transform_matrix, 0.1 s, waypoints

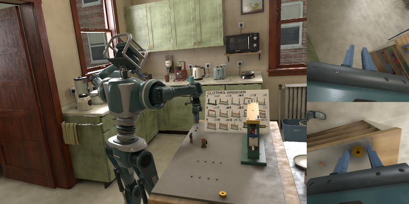R 584 -134 35, 0 0 -100, 93 38 0, 45. L 531 392 386, 63 -16 -76, -25 -97 0, 20. Base. Camera -951 -1201 655, 69 69 -23, 69 -72 -10
right matrix: -0.378 0.926 -0.001 0.584 0.926 0.378 -0.001 -0.134 0.000 -0.002 -1.000 0.035; gripper: 0.045
left matrix: 0.738 -0.248 0.628 0.531 -0.192 -0.969 -0.157 0.392 0.647 -0.005 -0.762 0.386; gripper: 0.020
base: 0.000 0.000 0.000

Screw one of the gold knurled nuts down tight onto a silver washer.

right matrix: -0.378 0.926 0.000 0.584 0.926 0.378 -0.001 -0.134 0.000 0.000 -1.000 0.028
left matrix: 0.738 -0.248 0.628 0.531 -0.192 -0.969 -0.157 0.392 0.647 -0.004 -0.762 0.386
